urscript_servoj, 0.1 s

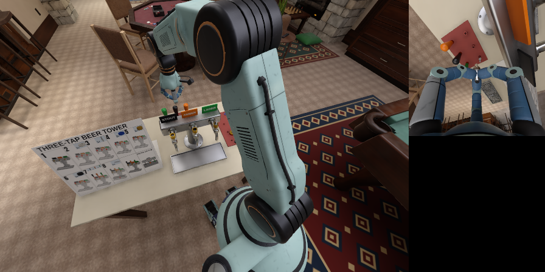R joints -6 26 81 -1 63 -103, 543 57 269, 1 1 -100, -33 94 0, 3, tips 0 -9 132, 8 5 132, -8 4 132. Torso joints 267. Base. Camera 33 176 741, 46 -26 -85, -49 -87 0
servoj([-0.1026, 0.4605, 1.4205, -0.0117, 1.1073, -1.7998])
rq_move(250)
set_thumb([0.000, -0.009, 0.132])
set_index([0.008, 0.005, 0.132])
set_middle([-0.008, 0.004, 0.132])
set_torso([0.267])
set_base([0.000, 0.000, 0.0000])

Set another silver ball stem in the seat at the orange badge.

servoj([-0.1057, 0.3493, 1.4735, -0.0114, 1.1689, -1.8018])
rq_move(255)
set_thumb([0.000, -0.005, 0.129])
set_index([0.002, 0.001, 0.128])
set_middle([-0.001, 0.001, 0.127])
